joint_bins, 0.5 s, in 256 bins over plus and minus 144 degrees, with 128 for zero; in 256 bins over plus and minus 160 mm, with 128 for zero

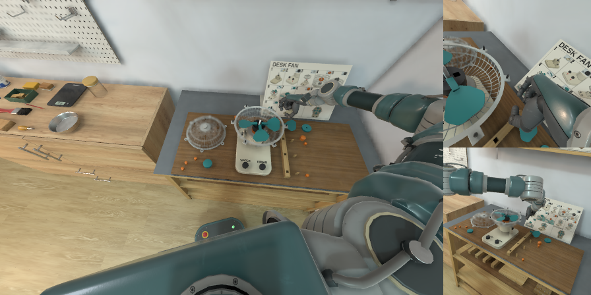R joints 86 73 -116 73 137 -31 -35, 546 -441 163, -5 26 -97, 99 17 0, 11, tips 17 28 107, 18 66 108, 7 43 74, -10 40 66, -21 39 60. Torso joints 842. Base. Head -14 60. Camera 117 -22 726, 48 -11 -87, -23 -97 0

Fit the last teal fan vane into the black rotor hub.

119 125 128 123 127 143 142 31 128 128 128 128 128 128 128 128 128 128 128 128 128 128 128 127 128 128 128 128 128
